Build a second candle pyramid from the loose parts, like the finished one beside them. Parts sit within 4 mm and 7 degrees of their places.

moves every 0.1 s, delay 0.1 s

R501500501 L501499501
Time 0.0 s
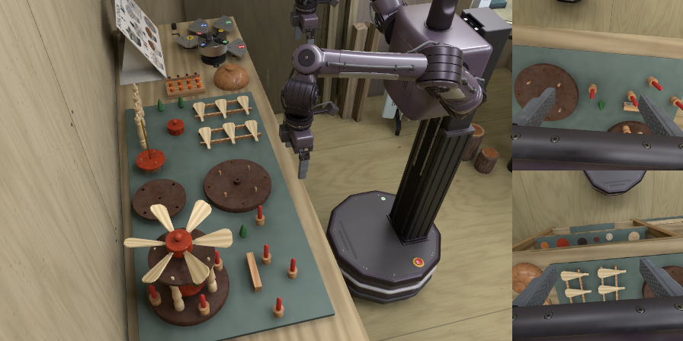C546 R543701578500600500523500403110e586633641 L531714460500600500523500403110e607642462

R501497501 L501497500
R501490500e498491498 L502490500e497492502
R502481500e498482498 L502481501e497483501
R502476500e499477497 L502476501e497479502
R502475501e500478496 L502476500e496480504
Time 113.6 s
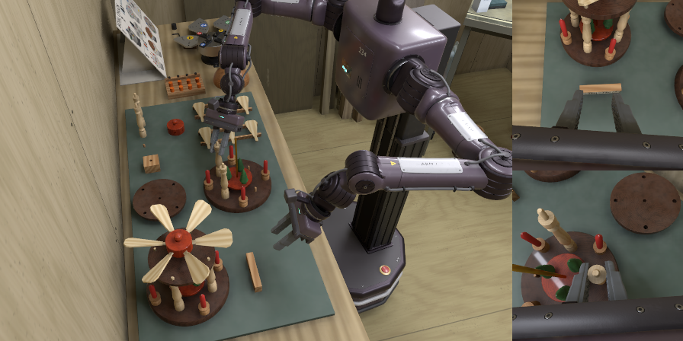C546 R474745500476582447409500541020e500675610 L517733411439579494490500600037e634676416

R501500502500500500514
hold
hold
hold
hold
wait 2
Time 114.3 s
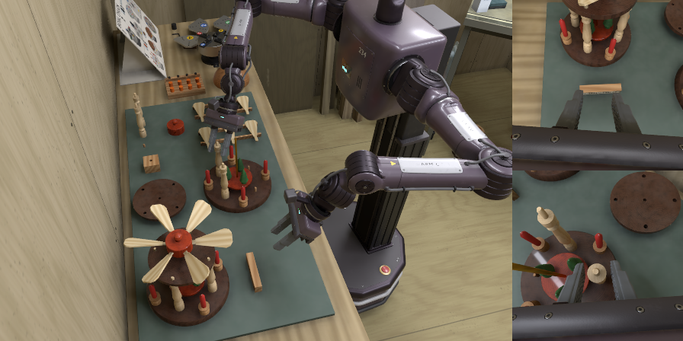C546 R474745500476582447409500541034e500675610 L517733411439579494490500600037e634676415

hold
R505493509
R508488518500500500506
R504484526500501500500e507489521
R497483530e508491522
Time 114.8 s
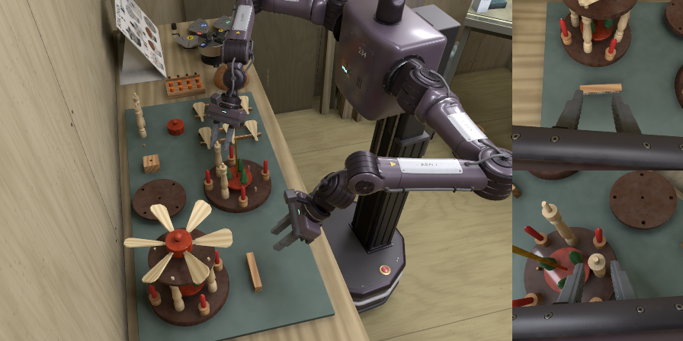C546 R476742505476582448409500542034e501674614 L517733410439579494490500600037e634676416

R480486531500502500500e509496523
R465489532500504500500e508497518
R457490532500504500500
R456489533500504500500
R457489533500504500500
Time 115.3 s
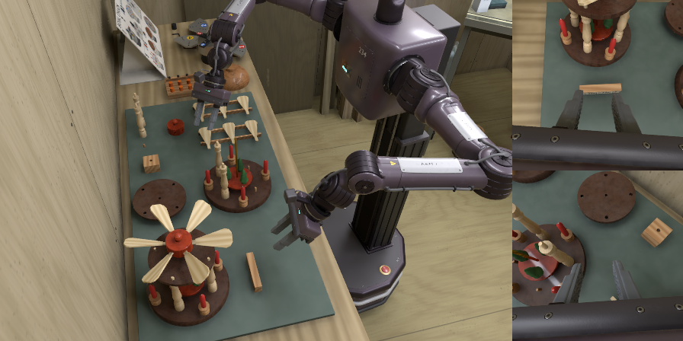C546 R461735522473582449412500547040e506670626 L517733411439579494490500600037e634676415

R457488533500504500500
R458488533500504500500
R458489533500504500500
R458490533500504500500
R457490532501504500500
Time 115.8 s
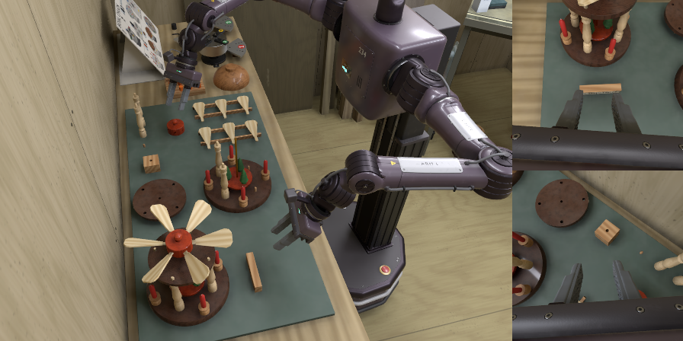C546 R437729539470582451415501553040e508669630 L517733411439579494490500600037e634676416

R457492533501504500500e494492487
R457494533500504501500
R457498533500504501500
R458504532500504500500
R462513529500504500500
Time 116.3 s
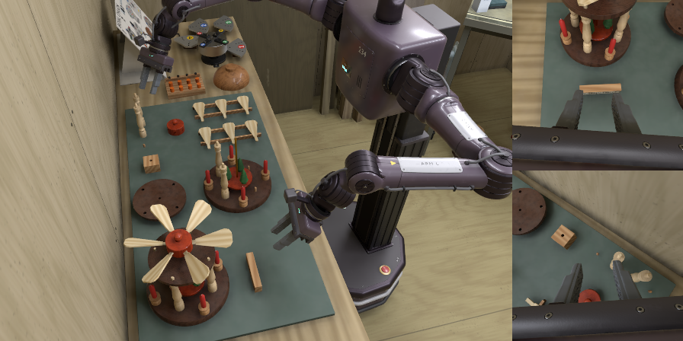C546 R412727557467582453419501559040e505667623 L517733411439579494490500600037e634676416

R466521526500504501500
R474519521500504501500
R483514515
R493506508
R500501503
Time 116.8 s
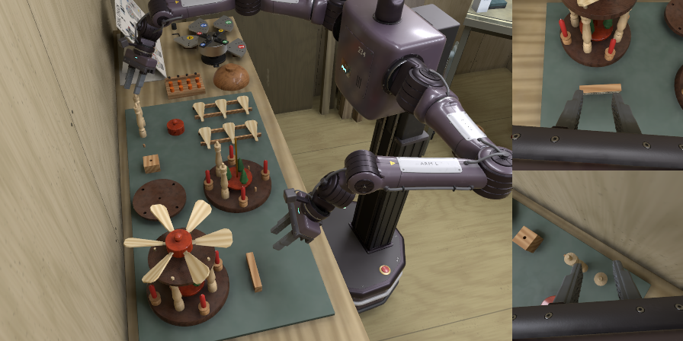C546 R397736568464582455422501563040e499671608 L517733411439579494490500600037e635676416

hold
hold
R502500501
hold
R503504501
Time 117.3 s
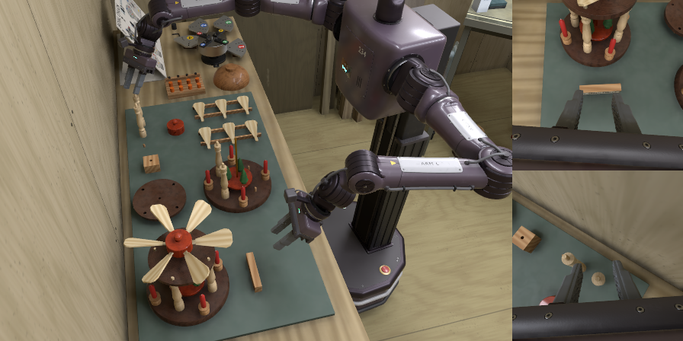C546 R397736568464582455422500563040e499672607 L517733411439579494490500600037e635676416

R504512502
R504521502
R504526501
R503526501
R502520501
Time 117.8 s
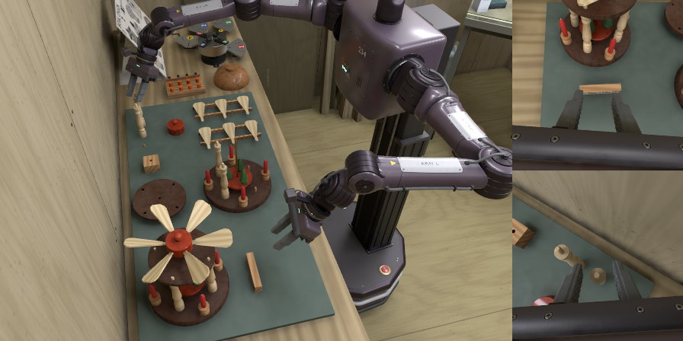C546 R398746568464582455422500563040e499676608 L517733411439579494490500600037e635676416

R502512500
hold
hold
R503499501500501500460
hold
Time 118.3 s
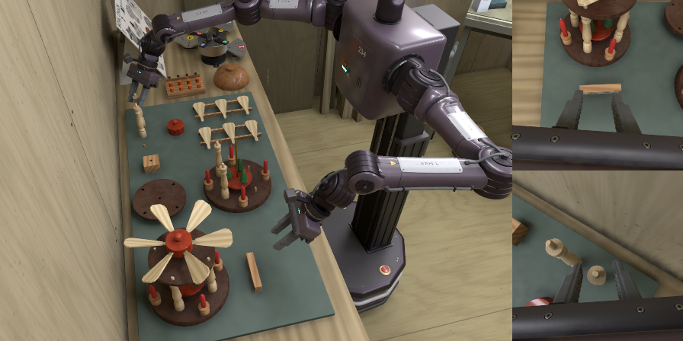C546 R398751568464582455423500563040e499679607 L517733411439579494490500600037e635676416

hold
hold
hold
hold
hold
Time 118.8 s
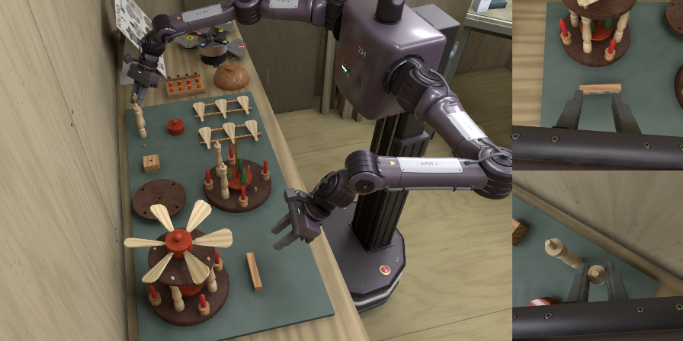C546 R398751568464582456423500564020e499679607 L517733411439579494490500600037e635676416

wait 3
R503498501
hold
R503499501
hold
hold
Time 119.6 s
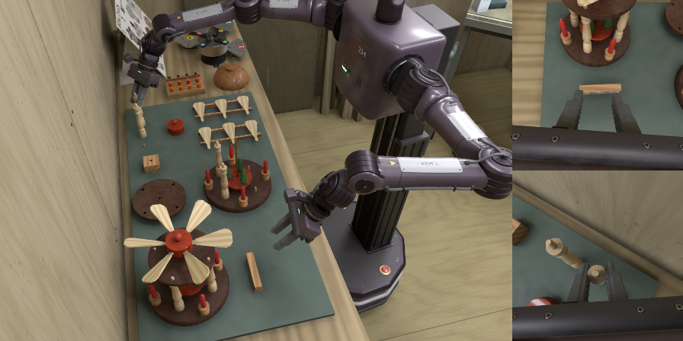C546 R398751568464582456423500564020e499679608 L517733411439579494490500600037e635676416

R503489500
R503478500
R503469501
R503466501
R503458501
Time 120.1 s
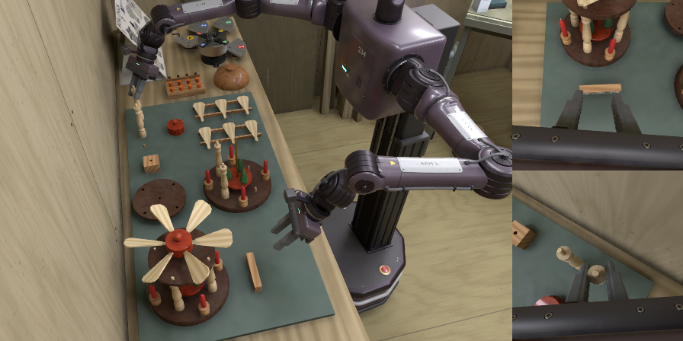C546 R398741568464582456423500564020e500675609 L517733411439579494490500600037e635676416

R506453500
R518457497
R532465495
R544475494
R551485492
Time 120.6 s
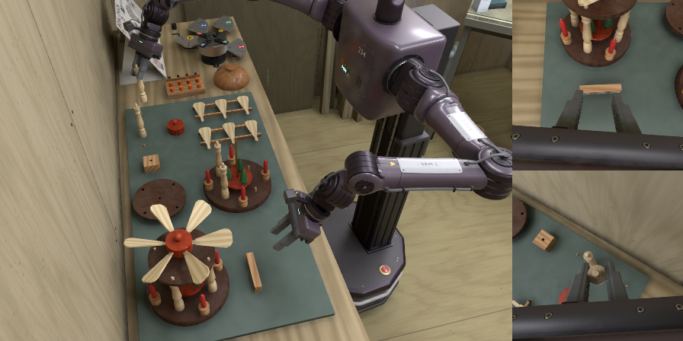C546 R407719566463582456423500564020e504664619 L517733411439579494491500600037e635676416

R553493489500499500500
R553497488
R553499488
R554500488
R554500488
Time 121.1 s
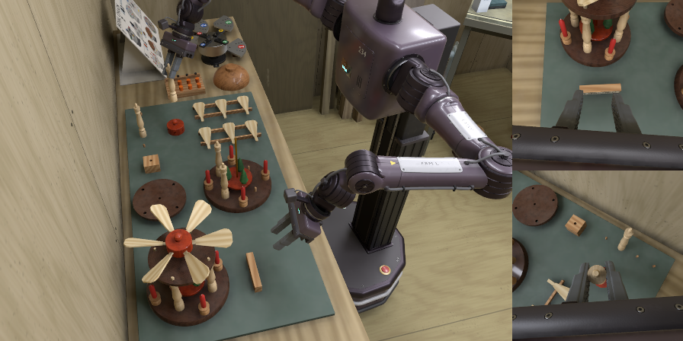C546 R435716561463582456423499564020e515666640 L517733411439579494490500600037e634676416

R554500487
R552500484e510500510
R550500480e505497504
R547500474e498496498
R544500470
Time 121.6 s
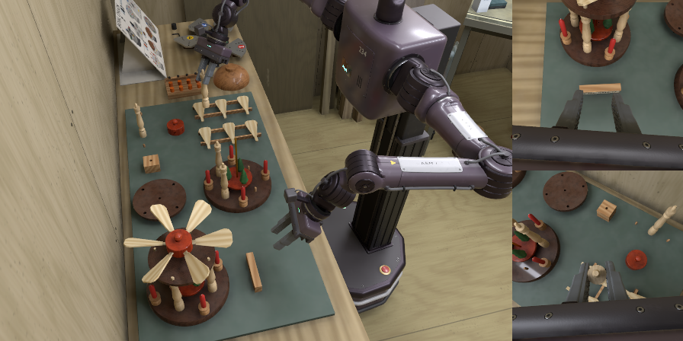C546 R464716552463582456423500564020e523667648 L517733411439579494490500600037e634676415

R540500465
R536500460
R531499456
R527499454e473484457
R524499453e475483452
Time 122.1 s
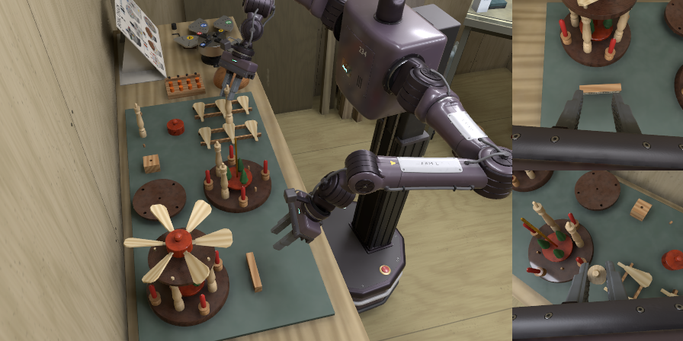C546 R483717530464582456423500564020e513663636 L517733411439579494490500600037e634676415

R523499453e479483448
R522499453
R522500453
R522502453
R522505453
